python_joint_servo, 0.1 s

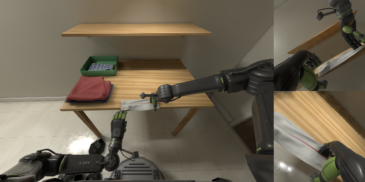R joints 103 33 -124 114 -124 57 -89, 459 -111 22, -14 -1 -99, 99 7 -14, 68, tips 15 5 125, 21 87 125, 4 88 125, -13 88 121, -28 91 109. L joints 21 38 -89 121 -74 -82 102, 376 71 12, 84 -13 -53, -54 -2 -84, 52, tips 15 -13 124, 21 -80 125, 4 -80 126, -13 -81 122, -28 -83 110. Torso joints 324. Base. Head 0 46. Camera 102 0 534, 70 0 -72, 0 -100 0
right.servo_j([1.789, 0.579, -2.158, 1.987, -2.165, 1.001, -1.556])
right.gripper.move(0.068)
right.move_thumb(0.015, 0.005, 0.125)
right.move_index(0.021, 0.087, 0.125)
right.move_middle(0.004, 0.088, 0.125)
right.move_ring(-0.013, 0.088, 0.121)
right.move_little(-0.028, 0.091, 0.109)
left.servo_j([0.369, 0.660, -1.559, 2.109, -1.295, -1.436, 1.780])
left.gripper.move(0.052)
left.move_thumb(0.015, -0.013, 0.124)
left.move_index(0.021, -0.080, 0.125)
left.move_middle(0.004, -0.080, 0.126)
left.move_ring(-0.013, -0.081, 0.122)
left.move_little(-0.028, -0.083, 0.110)
torso.move(0.324)
base.move(0.000, 0.000, 0.000)
head.move(-0.001, 0.800)

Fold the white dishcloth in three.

right.servo_j([1.786, 0.580, -2.156, 1.999, -2.161, 1.017, -1.534])
right.move_index(0.021, 0.088, 0.126)
right.move_middle(0.004, 0.088, 0.126)
left.move_middle(0.004, -0.081, 0.126)
left.move_little(-0.027, -0.083, 0.110)
